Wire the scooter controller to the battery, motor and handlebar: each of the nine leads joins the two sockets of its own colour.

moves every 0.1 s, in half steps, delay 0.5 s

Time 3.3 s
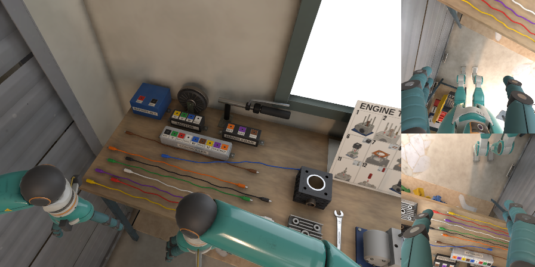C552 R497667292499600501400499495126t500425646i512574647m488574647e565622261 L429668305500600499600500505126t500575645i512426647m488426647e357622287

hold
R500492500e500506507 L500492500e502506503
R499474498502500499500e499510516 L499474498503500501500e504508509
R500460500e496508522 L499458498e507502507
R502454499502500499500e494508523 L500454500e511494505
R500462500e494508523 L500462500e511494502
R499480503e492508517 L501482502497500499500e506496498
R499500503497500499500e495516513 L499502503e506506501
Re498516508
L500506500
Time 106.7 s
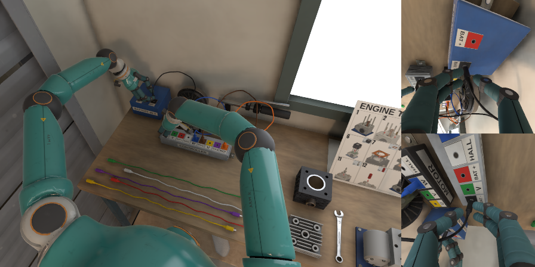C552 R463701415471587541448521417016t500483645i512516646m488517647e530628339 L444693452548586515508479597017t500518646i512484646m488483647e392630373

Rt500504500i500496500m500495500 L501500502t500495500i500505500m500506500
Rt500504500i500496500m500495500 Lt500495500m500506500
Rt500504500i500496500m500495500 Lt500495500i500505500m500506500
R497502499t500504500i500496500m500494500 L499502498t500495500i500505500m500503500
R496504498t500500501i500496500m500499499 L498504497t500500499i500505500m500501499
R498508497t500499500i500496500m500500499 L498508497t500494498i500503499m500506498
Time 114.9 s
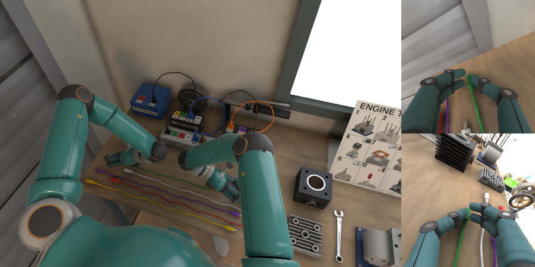C552 R534718350582550471494456410000t500493641i512509643m488509644e530634340 L411718388416550522546543577007t500512644i512487645m488487645e414630378

Rt500495504i500497501m500495500 L499510498t500503503i500504500m500504500
R502512499t500499503i500496500m500495500 L499512498t500500502
R502516499t500500502i500495500m500495500 L499514498i500505500m500505500
R502516496t500496502i500494500m500500499 L498516497t500505502i500505500m500499500
R501518494i500495500m500499499 L497518495i500505500m500500499
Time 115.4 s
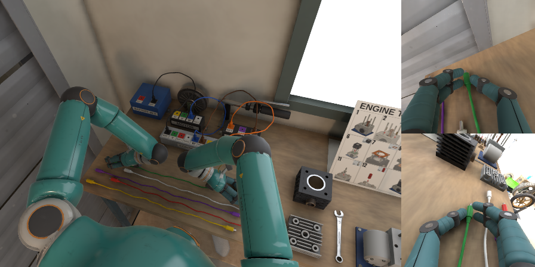C552 R533719350582549471494457410010t500489643i512516646m488517647e529635340 L411719388416549523546543578010t500512643i512484646m488484646e415630378

Ri500495500 Li500505500
R500518493i500494500 Li500505500
Rt500504499i500493497m500490497 Lt500501501i500503498m500505498
Rt500513493i500486492m500482492 L497516492t500491496i500510494m500513495
Rt500521488i500482489m500475489 Lt500482490i500516490m500521491
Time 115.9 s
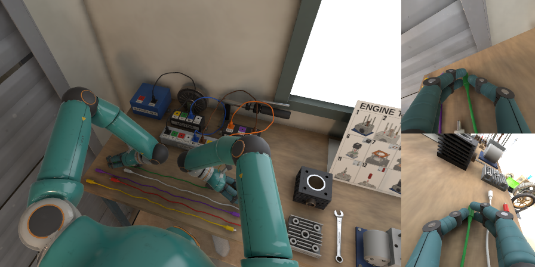C552 R534719351582549471494458410003t500493643i512510647m488517647e529636340 L412719389416549523546542578004t500508643i512490647m488484647e415631379

Lt500480488i500517491m500524490
Lt500482489
Li500513493
R498512494 L498512494
R495494496502502503500 L502498496498498494500i500513493
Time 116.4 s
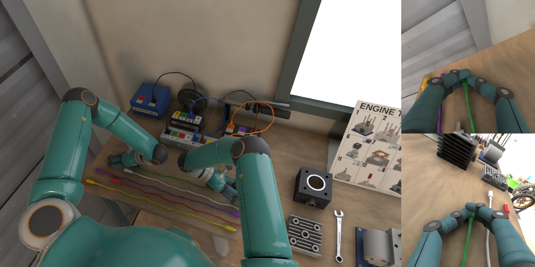C552 R534719351582549471494456410000t500497641i512501644m488517646e529636340 L411719389416548523546543578000t500505641i512498643m488484646e415631379

R492474498506502505500 L505482497500496493500
R493452505513508508500 L509466503504494485500e479456490
R496442508519514514500t500513493i500490495m500479492 L511456509504492478500t500487493i500509495m500519492
R495440511521518517500t500508496i500494497m500484494e534430486 L511454516502488472500t500493497i500505498m500514495
R493440515522518519500t500504499i500497499m500487496e536430482 L512456521503486469500t500496499i500502499m500511496
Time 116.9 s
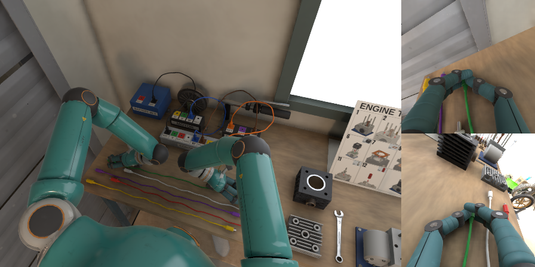C552 R533719351581550470494456411000t500497641i512501643m488517647e530636340 L412719388416550522546544577000t500503641i512500643m488484646e415631378

R494438519524518520500t500505498e541434479 L513454525504486471500
R495438518524520520500i500496498e545440477 L511456526504488471500t500494498
R495438521524520520500t500507497i500495498m500487495e540444473 L513458530504488471500
R495440521524518520500 L512462531501488470500
R495440525524518520500 L510462532501486470500
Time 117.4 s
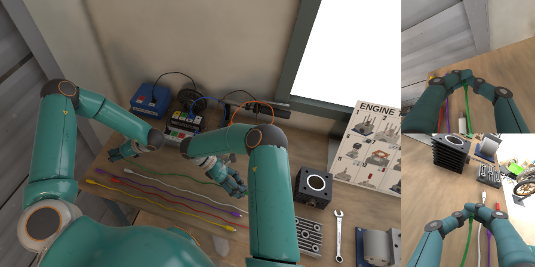C552 R531704353571564471488471405000t500496642i512502644m488516647e538619337 L415708391427566516547532582000t500505642i512499644m488484647e403618374

R494442526524520520500 L511462534504486471500t500493496i500505498m500512496
R495444528524520520500 L512464535504488471500
R495444528524518517500e529462468 L512464535504488471500
R493444529525518519500 L511466536503486469500
R492446530524518520500 L511468536503486469500
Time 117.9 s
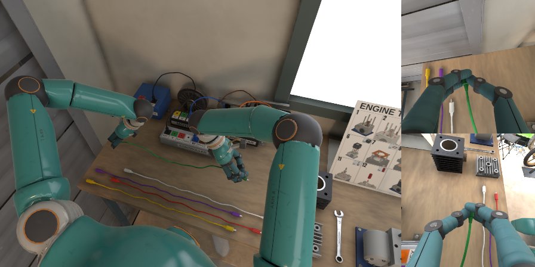C552 R530687359552582477474489404000t500496643i512502645m488516648e549604329 L419697399446584510543517589000t500505643i512498644m488484647e390612367

R492450535524518520500 L511470536504488471500
R491450536524518520500 L512470538504488471500
R489450537524520520500e514480478 L513472540503486469500
R486452539525520519500 L513472540503486469500
R482456541525518519500 L513474540504488471500
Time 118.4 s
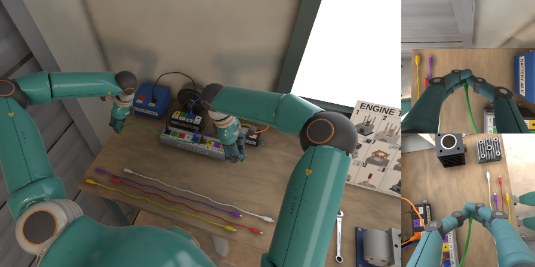C552 R527672368532594490458505409000t500496643i512502645m488516648e558595321 L423688409471595507534503594000t500505642i512499644m488484647e381610363

R482460544525518519500 L514474541504488471500
R477466545524518520500 L516476540504488471500
R471470546524518520500 L517478539503486469500
R467478547525518519500e496496498 L520480540505486468500
R463486545525520519500e490494500 L523482540506488469500
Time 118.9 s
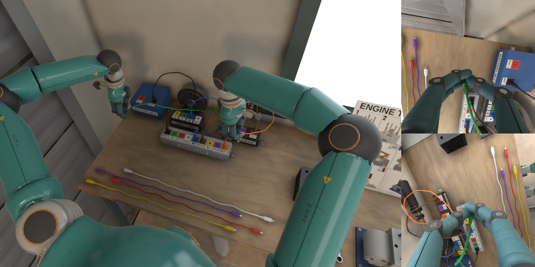C552 R523658379514599508441515421000t500496643i512502645m488516648e562591315 L427680420498600508522492597000t500505642i512499644m488484647e378611361

R457496544524520520500e489498505 L526484538504488471500e506504505
R453504542525518519500e490502507 L531488537503488469500
R453514537525518519500e487500506 L534492535504486471500
R451524534522518519500e482502510 L539500532502486472500
R439530535516512513500e463508523 L554502529504492481500
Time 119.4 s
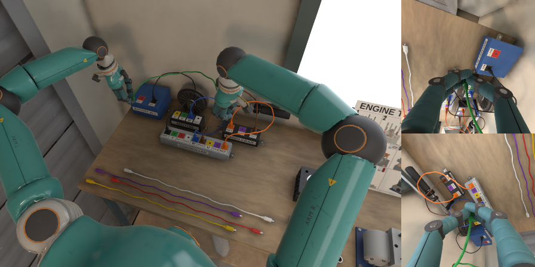C552 R515651392500596530425519437000t500496643i512502645m488516648e561590315 L433674431525596513506485599000t500505642i512499644m488484647e377614361

R428544537509506506500e443518537 L566514525503496491500
R425556535e433530544 L575524517
R425564532e431534540 L576530508
R428572525t500508496i500494497 L574538498
R432572520t500509495m500485494 L570540493
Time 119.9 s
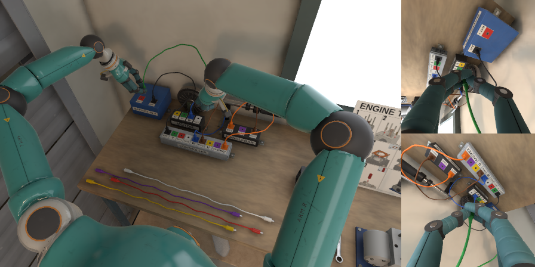C552 R501655403491587549413517454000t500496643i512502645m488516648e555591319 L445672440546586519491483598000t500505642i512499644m488485647e380616364

R439584513t500512493i500491495m500483493 L564552487
R448584509t500508496i500495497m500487495e448546524 L558554489
R460580506t500507497e458544519 L546554490
R473572504m500486495e470538513 L530552491
R486558500 L518542495
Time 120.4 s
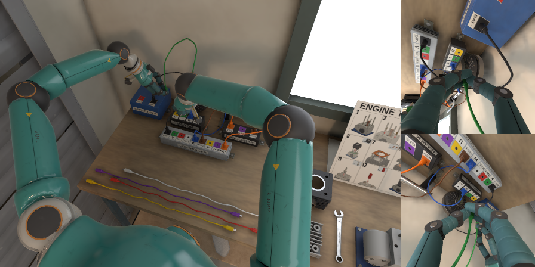C552 R481673410491586550412517455000t500496642i512502645m488516648e537601330 L465680441548586520490483598000t500505642i512499644m488485647e392619371

R493546497 L508536497t500494497
R497524499 L503518501
L500506500
hold
hold
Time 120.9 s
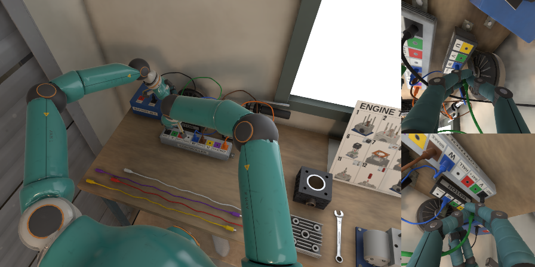C552 R471693412490586550412517455000t500496643i512502644m488516648e527613335 L476694439547586520490483598000t500505642i512499644m488485647e398624374

hold
hold
hold
hold
hold
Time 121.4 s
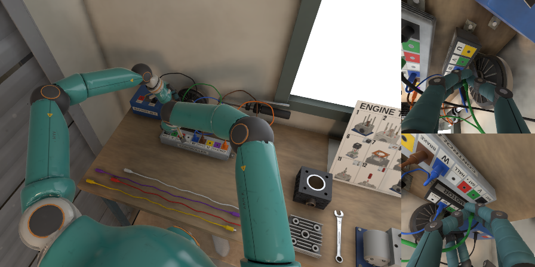C552 R470696412490586550412517455000t500496643i512502644m488516648e526614336 L476697439548586520490483598000t500505642i512499644m488485647e399625375

hold
hold
hold
hold
hold
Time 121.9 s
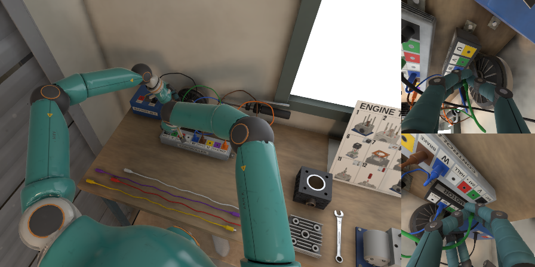C552 R470696412490586550412517455000t500496643i512502644m488516648e526614336 L476697439548586520490483598000t500505642i512499644m488485647e399625375

R500512500500500507500 L500510500493500497500
R501522502502500513500 L500520500489500495500
R502526503501500512500 L500526500
R501522502500500507500 L500522500498502497500
R500518500 L499518498
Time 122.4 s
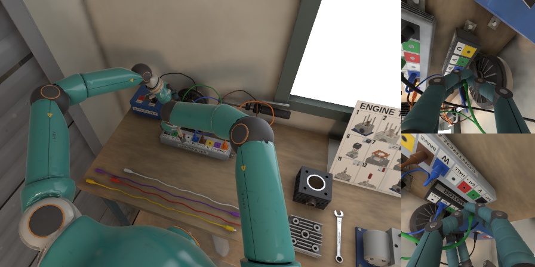C552 R470696412490586550412517455000t500496643i512502644m488516648e526614336 L476697439548586520490483598000t500505642i512499644m488485647e399625375

R500516500 L500514500500500500500
R499516498e491504501 L500514500
R500516500 L500516500
R500510500 L500512500
Rt500511495i500492496m500485494 Lt500492497i500505498m500513495
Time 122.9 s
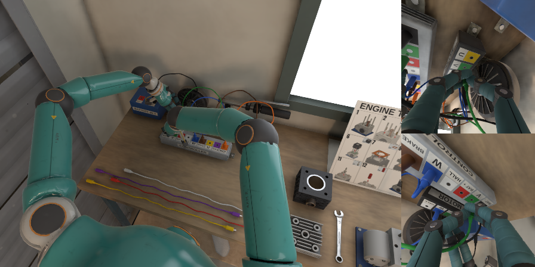C552 R471702412483585550411510455000t500496643i512502644m488516648e529618337 L476702438550585515490488599000t500505642i512499644m488485647e399630376

Rt500513493i500490495m500482493 Lt500489495i500507496m500515494
Rt500516491i500488494m500480492 Lt500487493i500510495m500517493
R500508500t500519489i500486492m500477490 L498508501t500483490i500512493m500521491
R501516502t500521487i500484491m500475488 L498518501t500481489i500514492m500523490
R501522502t500520487m500474488 L499528503t500481488i500514492m500524489
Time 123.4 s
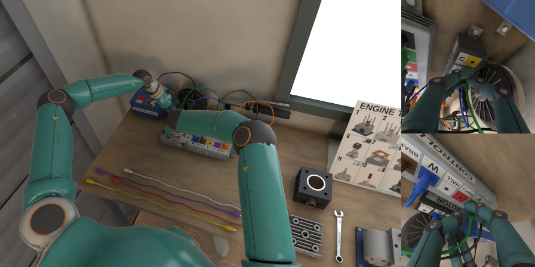C552 R470704412483584551411510455000t500496642i512502644m488516648e528619337 L476704438550585516490488599000t500505642i512499644m488485647e399631376

R503522501 L499526503i500514492
Rt500519488
L497518502t500482490m500525489
hold
R501512502t500514492i500488494m500480492 L497516502t500486492i500511494m500519492
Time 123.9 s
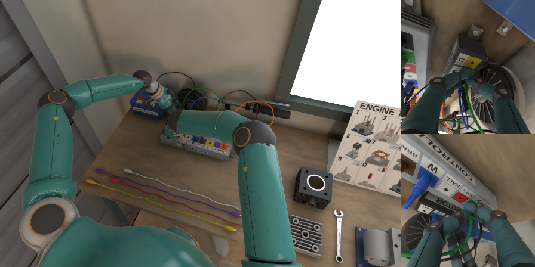C552 R470705412483584551411510455000t500498641i512500644m488516647e528620337 L476706439551585516490488599000t500504641i512501643m488485647e400632376

R501508502t500505498i500496498m500493498 L497512502t500495498i500504498m500507498
R501506502t500499500i500501500m500501500 L497506502t500501500i500499500m500499500
R501504502t500498500i500502500m500502500 L497504502t500502500i500498500m500498500
R500500500t500497500i500502500m500503500 L498502501t500503500i500497500m500497500
R496492501499500491500t500496500i500503499m500503499 L501494497503500505500t500504500i500496500m500497500
R493484500500500486500t500492502i500511501m500503499 L503484493510500508500t500503500
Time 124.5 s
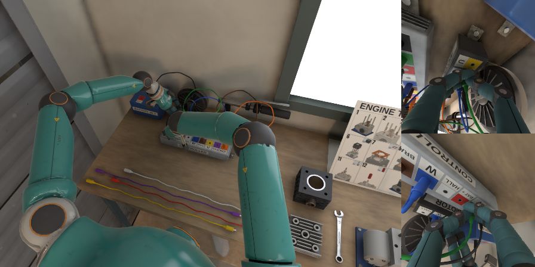C552 R471706412483584551411509455000t500498642i512500644m488516648e528620337 L476706439551585515490488599000t500504641i512500644m488485647e400632376

R490480500500500483500t500490503i500512502m500501499 L504478492512500506500t500504501i500493501m500499500
R490480500500500483500t500490503i500510502m500497499 L504480492510500508500t500505502i500491501m500502499
R494490499499500488500i500506501m500495500 L502488496i500492501m500504499
R499498498m500496500 Lt500505503i500493502
L500502500500500500500t500505502m500502500
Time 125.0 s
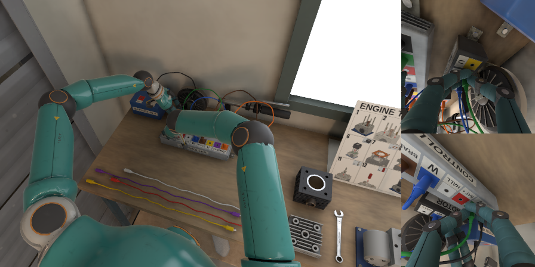C552 R470705412488586550412514455004t500492642i512505644m488521647e526619337 L476705438548586518490485598003t500508642i512496644m488480647e400629376

Li500497501
R500498500t500498501i500502501m500501500 L499498498t500504501i500496501m500499500
R503484493 L495488496e498486497
R509466484t500499500i500502500e510462490 L489474495t500503500
R519452475496498498500e524450486 L486460490501502504500
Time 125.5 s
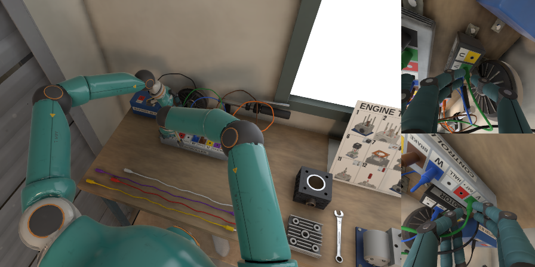C552 R469702412495586550414521455017t500483645i512516646m488517647e522618337 L477702437545586522491480597012t500514645i512486646m488483646e400625375

R532448468491494494500 L480456485500504510500t500501500
R543450463485488489500 L476452480498508518500
R550462456477484484500 L471462476495510528500
R553462456473482482500 L469460473494512531500
R555468453472482480500e533478487 L467464467495514532500
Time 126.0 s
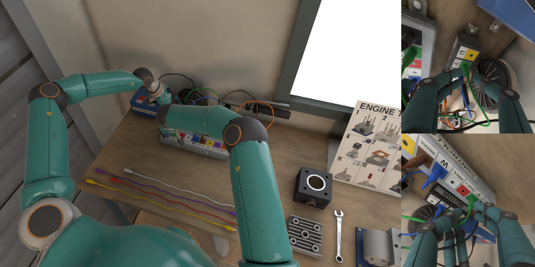C552 R471696409495587549414522454019t500481645i512518647m488518647e524612335 L474697436544587522492479597019t500519645i512482647m488482646e398621374

R556476451472482480500e526482489 L467470462495514532500
R556482451474482479500e528488491 L466476461495512532500
R559484452475482481500e526488492 L467478459497512531500
R561490451475482481500e525488490 L466488458495514532500
R560494449472482480500e523492491 L464494454494514531500
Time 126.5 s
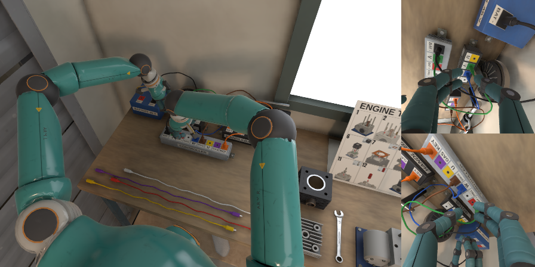C552 R485684397502595531425522438020t500481645i512518646m488518647e536603331 L466685429524596516506482598020t500519645i512482647m488482646e398611370

R558496450474482479500e520494494 L464496454494512531500
R557500449474482479500e517494493 L467500455495512532500
R559506448474484479500e517496493 L468506454495512532500
R560508449475484481500e515500497 L467510452495512532500
R557508449473482482500e517500496 L468512454497514531500
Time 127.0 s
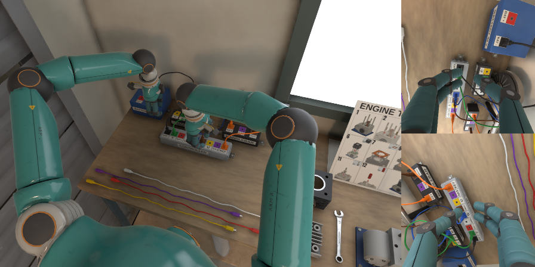C552 R501681383517598509441517421020t500481645i512518646m488518647e544600328 L456681418497599512523489597020t500519645i512482647m488482646e398604367

R556512447472482480500e515502497 L470516453495514532500
R556516447474482479500e512504499 L470518453494512531500
R555520450474482479500e510506500 L469522456494512531500
R555522450475482481500e509510503 L469528456495512532500
R555524450475482481500e509510503 L472530456497512531500e526514513
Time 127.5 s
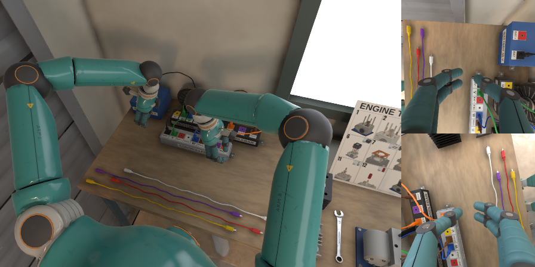C552 R517682368534593490458506410020t500481645i512518646m488518647e549599326 L445682405469595511536501593020t500519645i512482647m488482646e401600366

R554530448475482481500e505514507 L475532457497514531500e527524518
R551534450474482479500e504520509 L474536459494514531500
R549536452474482479500e500528514 L477540463494512531500
R548542453474482479500e494528516 L478544464497512531500
R545546457475482481500 L480548468497512531500
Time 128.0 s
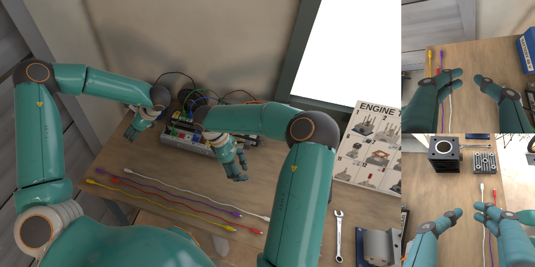C552 R533687353553581477474489404020t500481645i512518646m488518647e552601326 L436688393445582514545516588020t500519645i512482647m488482646e407600367

R539550461476484483500 L482548474496512529500
R532550468479486483500 L485546479495510525500
R524544479484488487500 L490538485498508521500
R514536485487490492500 L494530492499506516500
R507520493492496496500 L498516494498504508500
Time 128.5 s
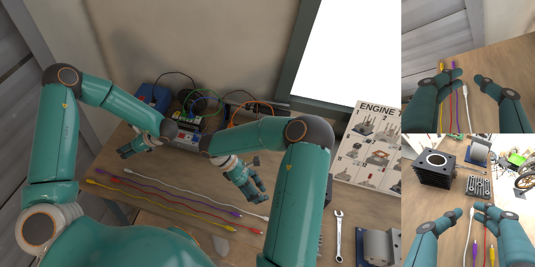C552 R547697340572563470487469406020t500481645i512518646m488518647e551608330 L429699383425563520549532581020t500519645i512482647m488482646e420608372

hold
R500500500500500500500 L500500500
hold
R497502499m500499500 L502502499i500501500
R493510497t500504499i500497499m500496499 L505510494t500496499i500504499m500503499
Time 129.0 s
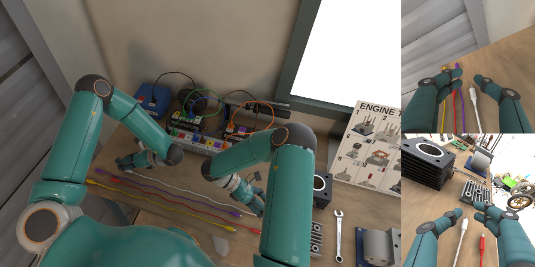C552 R553708334581550469492457410020t500481645i512518646m488518647e549619335 L427707379417550524548543577020t500519645i512482647m488482646e431618375

R488520494t500502500i500498500m500498500e483512507 L511520488500502500500t500498500i500502500m500502500
R488530494502502499500t500505499i500496499m500496499 L513530486500504500500t500495498i500504499m500504499
R489534495t500500501i500499500m500501500 L511534488499504498500t500500501i500499500m500500501
R492534496500502500500m500501500 L507534493
R496530498t500498501i500501501 L505532497500502500500
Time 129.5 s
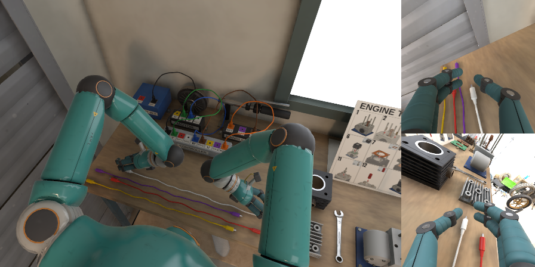C552 R552708334581550469492457410018t500482645i512518646m488517647e548620335 L427708379417550524548543577018t500519645i512483647m488483646e432619375

R500526500t500499500 L502528499
R500520500 L500520500
L499514498
R498510497t500496501 Lt500503501
Rt500495502 Lt500505501
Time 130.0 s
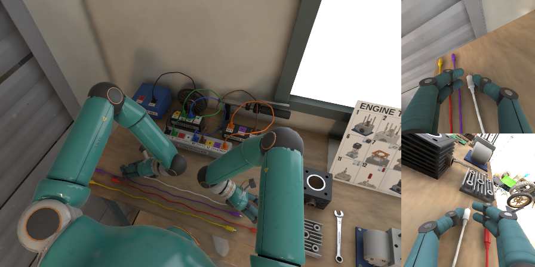C552 R550717332580550468490457410015t500484646i512515646m488516646e545627338 L429717376417550526550543575016t500517646i512484646m488484647e437626376

Rt500494503 Lt500506502
R497510495t500499502i500495500m500496500 Lt500500502i500504500m500505500
R497512495t500501502m500495500 L499512496m500506500
R498514497t500502502i500494500 L498516497t500499502i500504501m500506500
R498516497t500496502i500494500m500499500 L498516497t500504502i500505500m500501499
R499516496i500494500 L497516495i500505500
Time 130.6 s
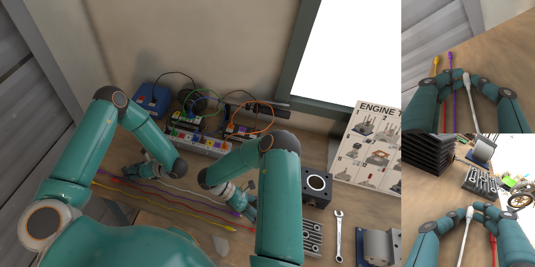C552 R550718333581549468490458410012t500487644i512516647m488516646e544628338 L430718377417549527550542576012t500513644i512484646m488484647e438628376

R498516494i500494500m500499499 L495518493i500506500
R498516494t500501500i500496498m500493498 Li500505500
Rt500511495i500490494m500485494 Lt500504502i500501500
Rt500520489i500483490m500476490 L495516493t500494498i500507496m500510496
Rt500522487i500483490m500474488 Lt500484492i500514492m500519492
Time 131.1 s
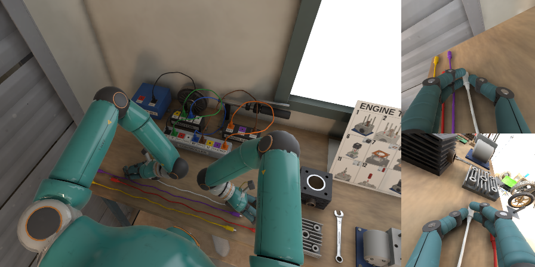C552 R550719333581549468490458410003t500492643i512509647m488516648e544629338 L430719377417549528550542576004t500509643i512490647m488484647e438629376

Rt500520488i500486492m500475489 Lt500478487i500519489m500525489
hold
hold
Li500513493
R495502496 L499508496
